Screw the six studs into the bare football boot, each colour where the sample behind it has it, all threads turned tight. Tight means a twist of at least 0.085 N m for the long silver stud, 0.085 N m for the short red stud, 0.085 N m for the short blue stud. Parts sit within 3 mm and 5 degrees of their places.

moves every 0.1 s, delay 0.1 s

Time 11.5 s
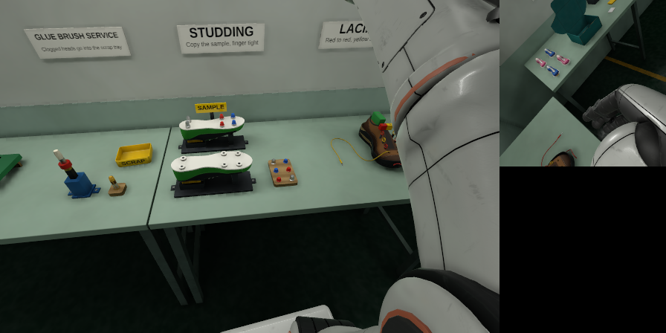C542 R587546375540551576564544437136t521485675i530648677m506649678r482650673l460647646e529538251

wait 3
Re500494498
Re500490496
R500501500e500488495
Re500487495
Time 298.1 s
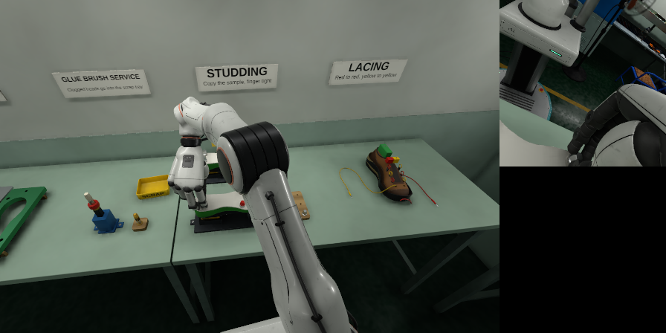C542 R458657376501600499493499400006t521551677i534579678m509578678r486561579l468560572e501564323

R501499500t500494500i500507500m500509500r500499502l500499502
Rt500494500i500510499m500512499r500496505l501497504
Rt500497500i500507500r500497509l501497508
Ri500503500m500503500r500499506l501499504
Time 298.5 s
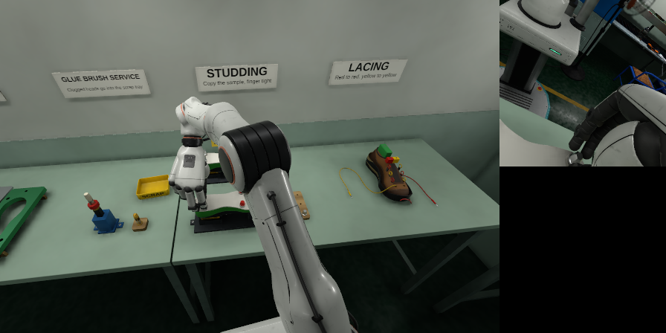C542 R458657377500600500494500400021t521545677i534587678m509588678r486558583l469557575e501564323

R501499499500498500500m500499500r500500503l501500502
R501499499500488500500i500499500r500500503l501500502
R501499499500476500500
R501500499501463500500m500499500r500500503l500500502
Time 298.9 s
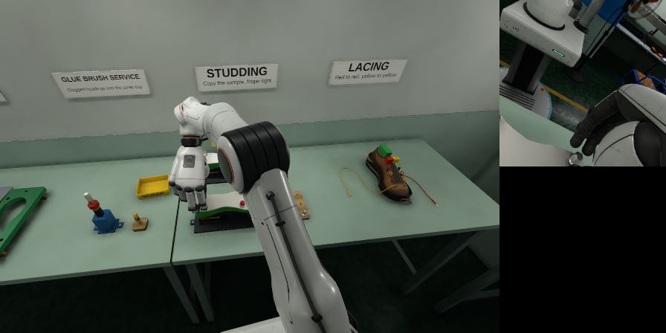C542 R458657376500600500506500400022t521545677i534588678m509589678r486558589l469557580e498565323

R500500499500454499500r500500503l500500502
R500499499500448499500r500500503l500500502
R500499499500446499500
R500499498501447499500r500499502l501499502
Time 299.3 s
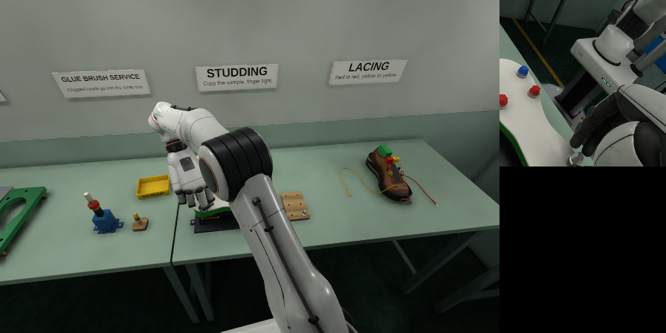C542 R458657377499600500569501427022t521545677i534588678m509588678r486558593l469557583e492564316

R500499498501446499500r500499501
R501498499501446498500
R501498499501446499500
R500498499500446499500
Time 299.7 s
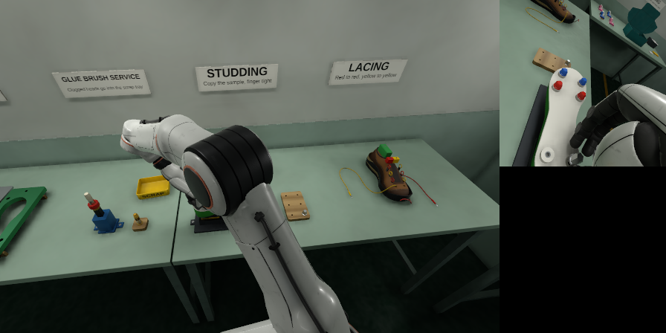C542 R458657377499600500600501499022t521545677i534588678m509588678r486557594l470555584e494553302

R500498498501446499500
R501499498501448500500
R501499498501448501500
R501498498501449501500
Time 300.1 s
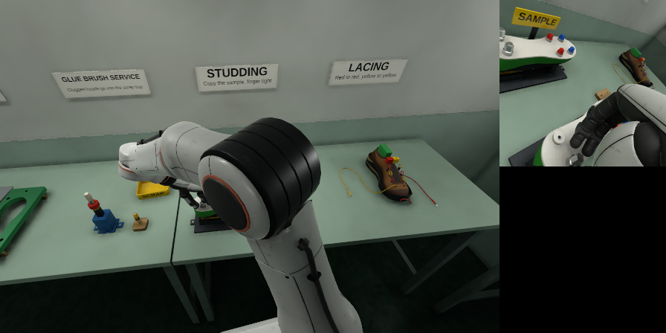C542 R458657377501600499570500571022t521545677i534588678m509588678r486557594l470555584e508542287

R501498498501450501500
R501498498501457501500
R502498498501464501500
R502499498500467501500
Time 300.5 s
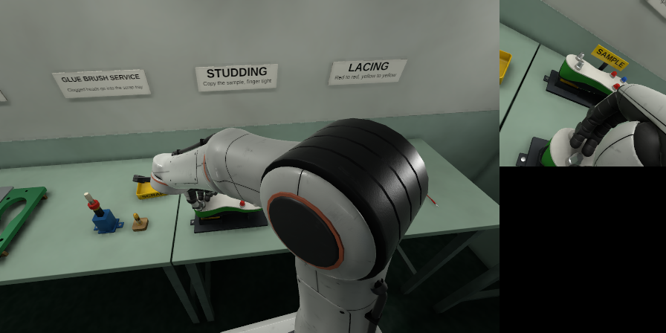C542 R458657376501600499507501600022t521545677i534588678m509588678r486557594l470555584e520538278

R502499499500472501500
R501498500501477502500
R501498500501482502500
R502499500500485501500
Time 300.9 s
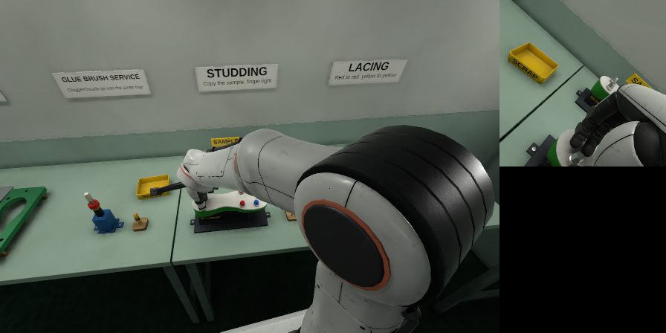C542 R458657376501600500468501595022t521545677i534588678m509588678r486557594l470555584e524537275

R501499501500486501500
R501499501500487501500
R501499500500488501500
R501499500500488500500
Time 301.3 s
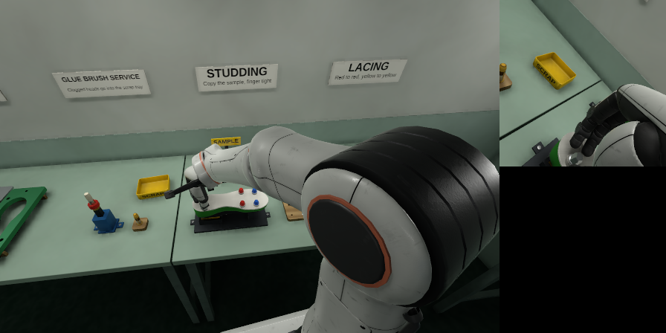C542 R458657376501600499449501586022t521545677i534588678m509588678r486557594l470555584e525538276

R501499500500487500500
R501499499500486501500
R501499499500485501500
R501499500500483500500
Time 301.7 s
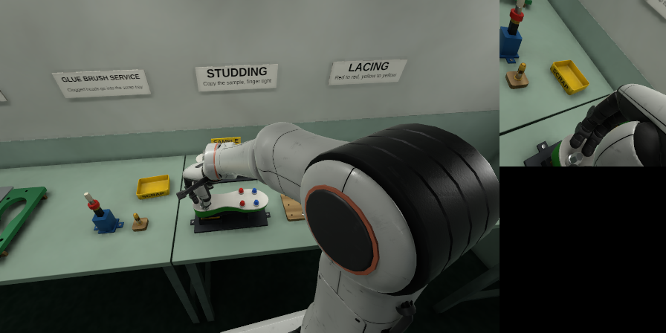C542 R458657376500600500433500574022t521545677i534588678m509588678r486557594l470555584e524538278

R501499500500481500500
R501499500500477501500
R501499500500473501500
R501500500499470500500
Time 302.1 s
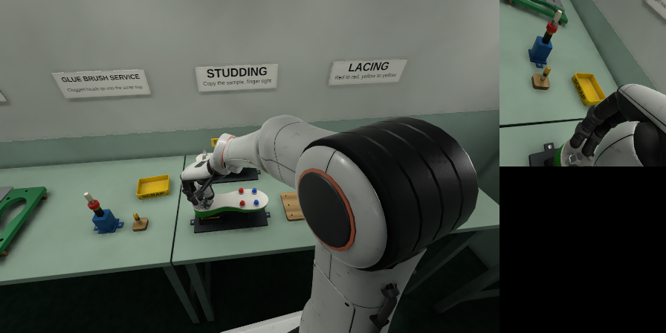C542 R458657376500600501413500549022t521545677i534588678m509588678r486557594l470555584e523539284

R502500500499464500500
R502500500499457500500t500501500i500499500
R502500500499452500500t500505500i500495500m500496500
R502501500498451499500t500505500
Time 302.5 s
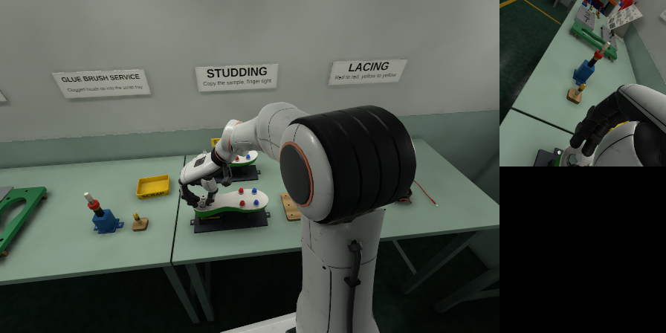C542 R458656376500600502400500492021t521545677i534588678m509588678r486557594l470555584e519544300

R502501500498459499500t500505500i500494500m500495500
R502501500498470499500t500505500i500494500m500495500
R502500499498483499500t500505500i500494500
Rt499500500i500494500m500495500
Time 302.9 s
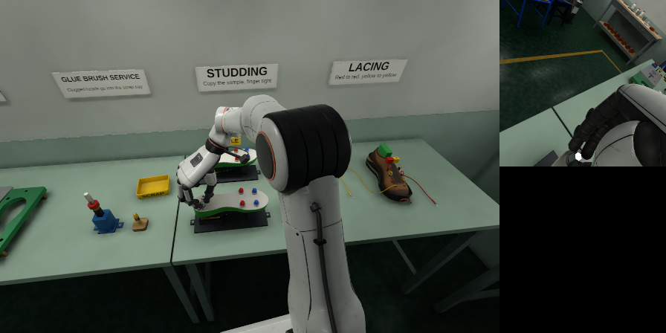C542 R458656376499600501419500442008t522551677i534580678m509581678r486557594l470555584e514551311

R501500499499499499500t500499499i499499499m500495500
Rm500495500
Rm500495500
R502500499500508500500t500506499i500495499m500499499r500500499
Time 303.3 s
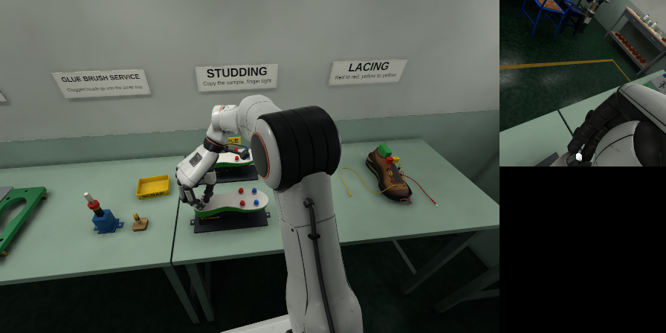C542 R458657376500600500420500440007t521550676i534579678m509577678r486557594l470555584e514551312

R502499499500518500500t500510498i499493499m500498498r500500496l500501497
R502499499501532500500t501512497i499492498m499497497l501501496
R501499498501545500500t502512497r500500496
R502499498501550500500r500500496l501501496
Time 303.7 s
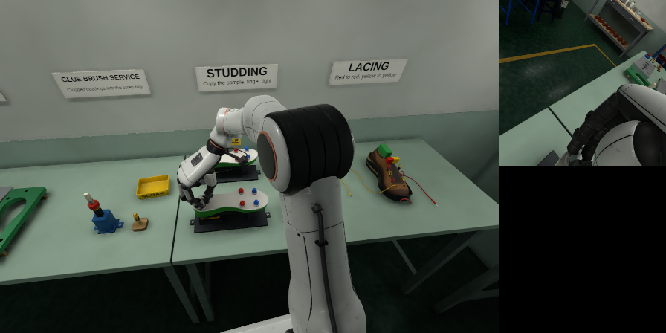C542 R458657376501600499404500471003t520552676i534577678m509576677r486557590l470556581e518545302

R502499498501548500500r500500496
R501499498502543500500r500501496l500501497
R501499498502535501500i498494498r500501496l500501497
R501499499502529501500
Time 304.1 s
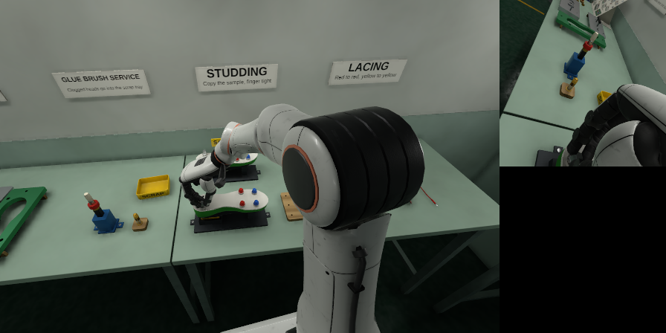C542 R458657376501600498407501538002t520553676i534577678m508577677r486557586l470558577e523539286

R500499499502526500500r499501496l500501497
R500499499502522499500
R500499499501519499500i498493498r499501497l500501497
R501499499501517500500
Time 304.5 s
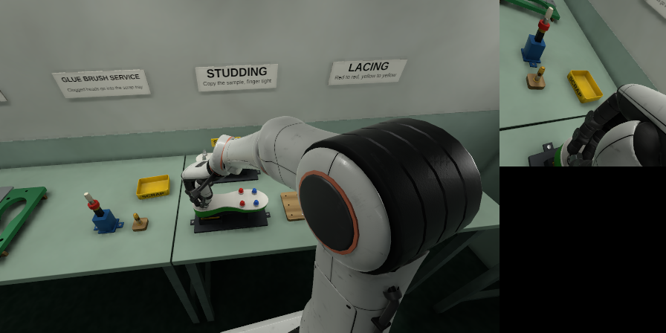C542 R458657376500600499427501568003t520553676i534577678m508577677r486558582l469559574e524538279

R501500499501515500500t504510497r500502498
R500500500501513500500
R500499500501513499500
R501499499501512499500
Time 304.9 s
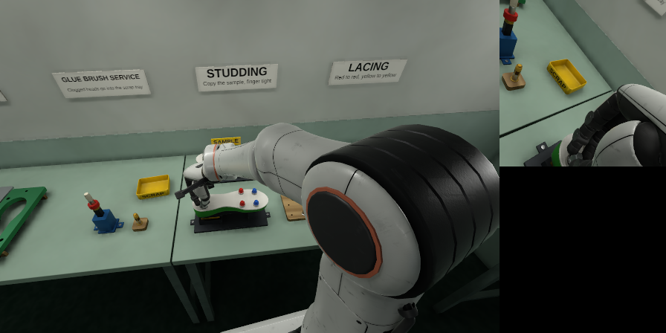C542 R458657376500600499444500583003t520553676i534576678m508576677r486560580l469559572e525538276

R501500499500513500500
R500500500500513500500
R500500500500514499500
R500500499500516499500
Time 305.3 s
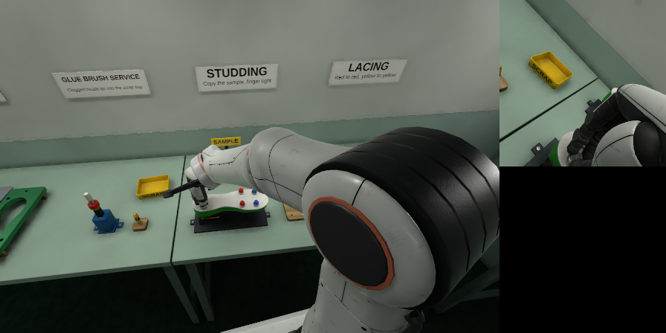C542 R458657376500600499461500592002t520553676i534576678m508577677r486560579l469559572e524537276

R501500500500518499500
R501500500500522499500
R500500500500529499500
R500500500501533499500
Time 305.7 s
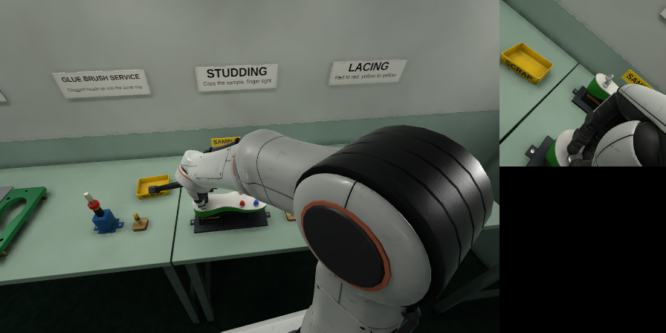C542 R458657376500600499491501600002t520553676i534577678m508577677r486560579l469559572e521538277

R500500500501538499500
R501500501500544499500
R501500501499548499500
R501500500499550499500
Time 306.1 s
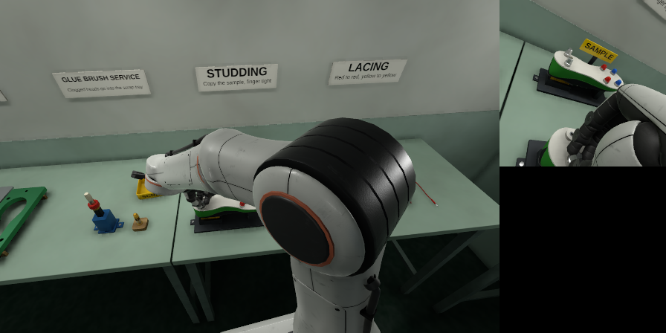C542 R458657377499600500550500587002t520553676i534576678m508576677r486560579l469559572e510541285

R501500500499551499500
R501500500499552499500
R501500500499553499500
R502500500498554500500
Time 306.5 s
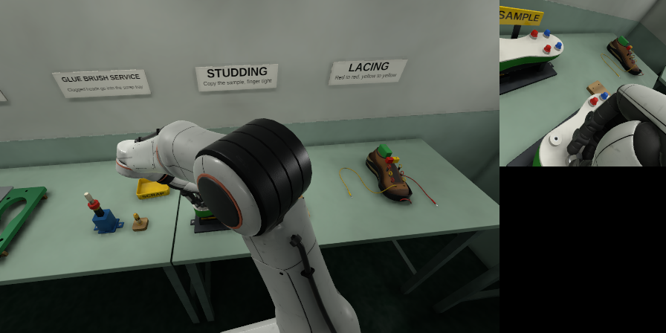C542 R458657377500600501596500526002t520553676i534577678m508576677r486560579l469559572e495551300

R502500500498554500500
R502500499499554500500
R502500499499554501500
R502500499499554501500
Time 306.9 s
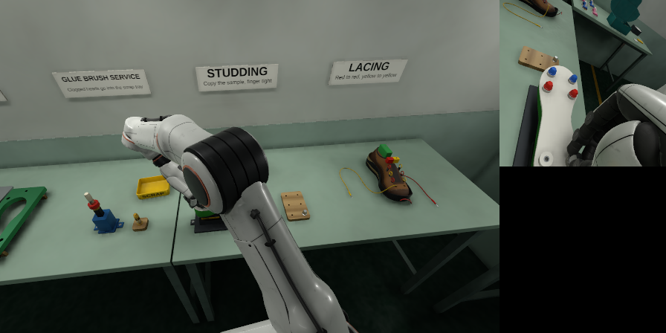C542 R458657376501600501585500448002t520553676i534576678m508576677r486560579l469559572e491563315

R502500500499553501500
R503500500499552502500
R503499500499548502500t503507498i499495498m500498499r500501500
R502499499500536502500t501502500i500499500m500499500r500501500
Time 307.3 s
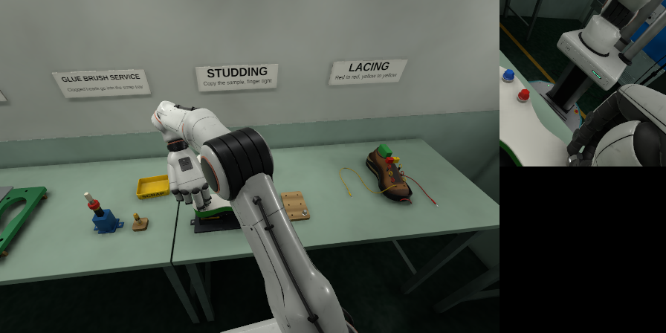C542 R458657376502600500524500403002t520553676i534576678m508576677r486560579l469559572e497566323

R502499499500524502500t500499500i500501500m500501500r500499500
R502499499500512502500t500498500i500502500m500501500r500499500
Rt500498500i500502500m500502500
Rt501497500i500503500m500503500
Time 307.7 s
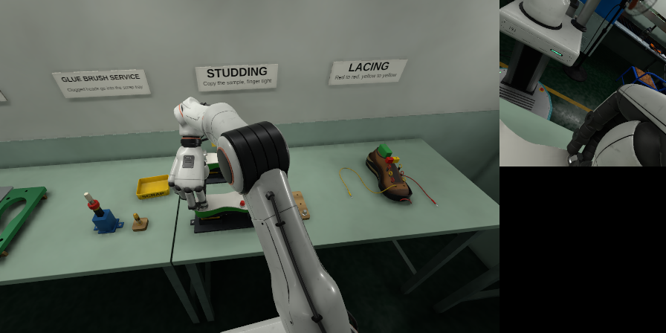C542 R458657376501600500493500400006t520551677i534578678m508578677r486559580l469559572e500564322

Rt501494500i501511500m500508500r500499503l500499502
R501499500500500501500i501514500m500511500r500496504l501496504
Rt501497500i499508500m501508501r500498508l500499506
Ri499501500m501503501l501499504
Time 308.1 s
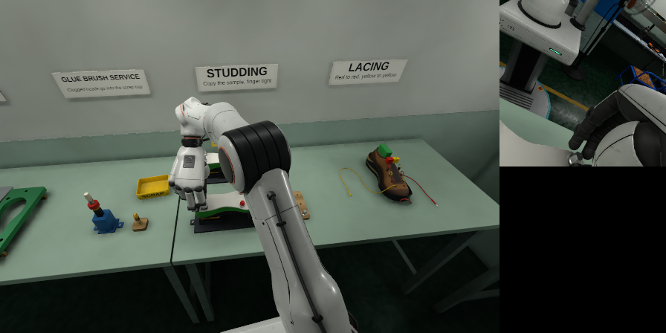C542 R458657377500600500493500400022t520545677i535590678m508587677r486557583l469557575e501564322

R501499499500497500500r500499505l500501505
R501499499500487500500m500499500r500500503l500500504
R501499499500475500500i500499500r500500503
R500499499500462500500r500500503l500500502
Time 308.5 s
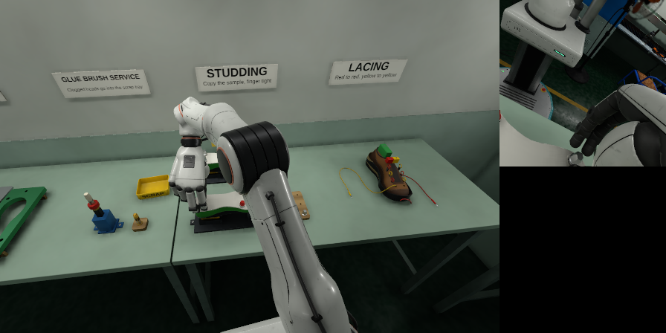C542 R458657377500600500507500400022t521545677i534589678m509588678r486556590l469557581e498565322

R500500498500453500500r500500503
R500500498500449499500l501499501
R500499498500446498500r500501502l501499501
R500499499501446498500l501499501
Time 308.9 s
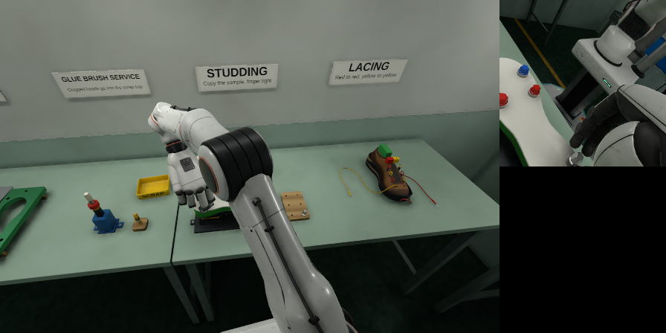C542 R458657376499600500570501429022t521545677i534588678m509588678r486556593l469557583e491564316

R501499499501446499500l501499501
R501498499501446499500
R501498499501446499500
R500498498501447499500
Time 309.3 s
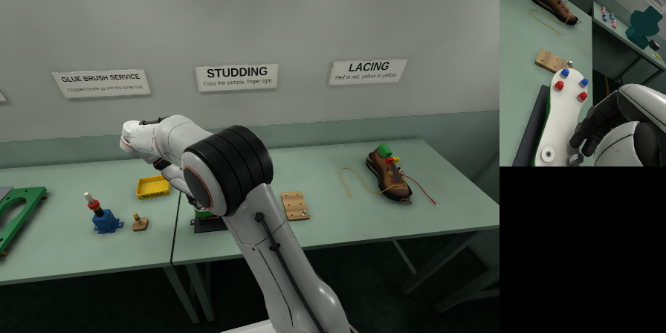C542 R458657376499600500600501503022t521545677i534588678m509588678r486557594l470556584e495552301

R500498498501447500500
R501498498501447500500
R502498498501449500500
R501498498501450500500
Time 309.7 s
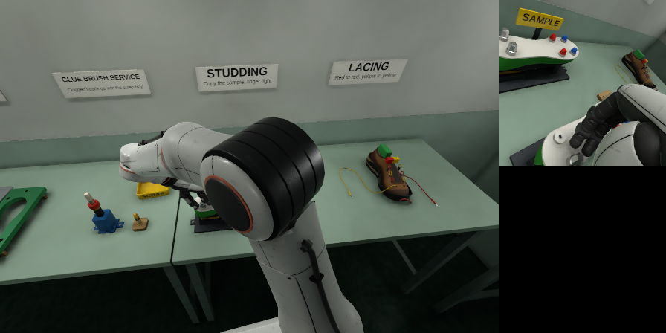C542 R458657377500600499568500573022t521545677i534588678m509588678r486557594l470555584e508542287

R501499498500451501500
R501499498500457501500
R502498499501464501500
R501498499501467502500
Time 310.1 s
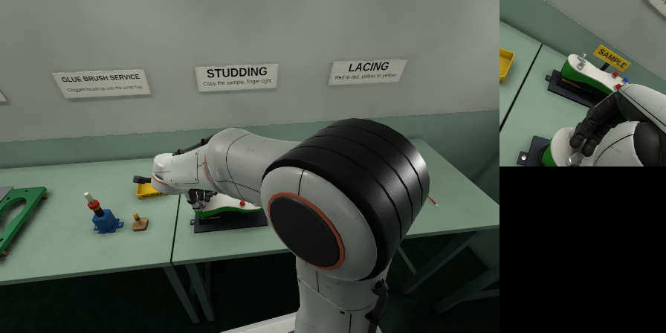C542 R458657376502600499506501600022t521545677i534588678m509588678r486557594l470555584e520538278

R501499499501472502500
R502498499501479502500
R502498499500483501500
R502498500500485501500
